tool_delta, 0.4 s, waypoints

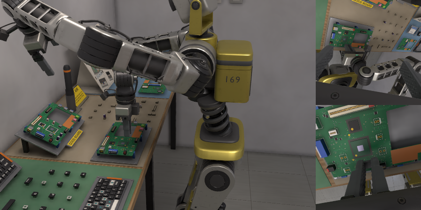R -120 645 1195, 1 100 0, 18 -1 98, 11. L -324 326 1091, 19 83 52, -2 -52 85, 110. Base. Camera 1569, -1 41 91, 100 2 0

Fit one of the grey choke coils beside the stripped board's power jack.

R506452504501501500497 L500500500500500500500 B500500500
